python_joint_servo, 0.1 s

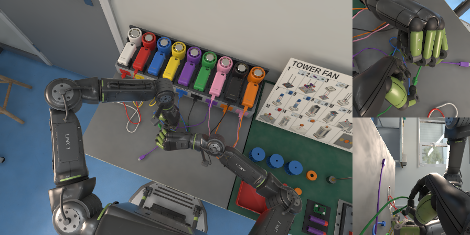R joints 53 28 -73 108 -68 31 71, 368 132 84, 39 77 -50, -74 59 34, 0, tips 18 39 107, 19 52 108, 7 45 64, -10 43 57, -22 42 52. L joints 103 34 -115 98 112 -70 -28, 410 151 51, -19 49 -85, 2 87 50, 10, tips 17 -29 106, 18 -65 107, 6 -44 74, -10 -40 66, -22 -39 60. Torso joints 343. Base. Camera 176 1 951, 30 10 -95, 35 -94 1
right.servo_j([0.925, 0.490, -1.275, 1.888, -1.193, 0.535, 1.247])
right.gripper.move(0.000)
right.move_thumb(0.018, 0.039, 0.107)
right.move_index(0.019, 0.052, 0.108)
right.move_middle(0.007, 0.045, 0.064)
right.move_ring(-0.010, 0.043, 0.057)
right.move_little(-0.022, 0.042, 0.052)
left.servo_j([1.806, 0.591, -2.003, 1.716, 1.952, -1.226, -0.496])
left.gripper.move(0.010)
left.move_thumb(0.017, -0.029, 0.106)
left.move_index(0.018, -0.065, 0.107)
left.move_middle(0.006, -0.044, 0.074)
left.move_ring(-0.010, -0.040, 0.066)
left.move_little(-0.022, -0.039, 0.060)
torso.move(0.343)
base.move(0.000, 0.000, 0.000)

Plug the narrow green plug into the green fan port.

right.move_thumb(0.019, 0.044, 0.104)
right.move_index(0.020, 0.048, 0.106)
right.move_ring(-0.010, 0.043, 0.056)
left.servo_j([1.806, 0.601, -2.006, 1.735, 1.943, -1.218, -0.485])
left.move_thumb(0.018, -0.029, 0.106)
left.move_index(0.017, -0.065, 0.107)
left.move_middle(0.006, -0.044, 0.075)
left.move_ring(-0.010, -0.040, 0.065)
left.move_little(-0.021, -0.039, 0.060)
